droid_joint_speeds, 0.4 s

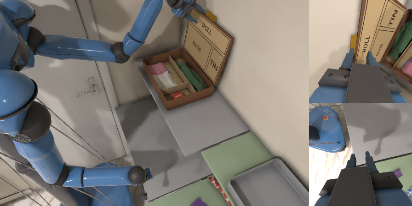R joints 19 -16 104 18 -83 -112, 355 -236 122, 17 27 -95, 98 0 18, 31. L joints -11 65 83 -9 -99 -85, 784 114 732, 77 0 -64, -64 0 -77, 41. Torso joints 839. Base. Camera 303 -669 1196, 20 63 -75, 93 -36 -5

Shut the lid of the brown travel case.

[0.00, 0.00, 0.00, 0.00, 0.00, 0.00, 0.67, 0.00, -0.22, 0.14, -0.02, 0.48, 0.00, 0.53, 0.000, 0.000, 0.000, 0.000]
